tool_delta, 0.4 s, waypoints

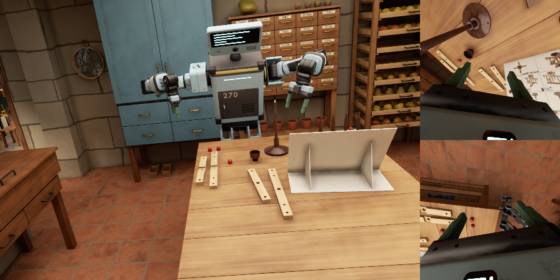R -267 540 1870, 0 100 0, -32 0 95, 110. L 380 487 1573, -31 95 -6, 65 17 -74, 82. Base. Camera 1567, -4 36 93, 99 11 0

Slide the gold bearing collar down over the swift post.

R501500500 L519579540463497428500 B500500500
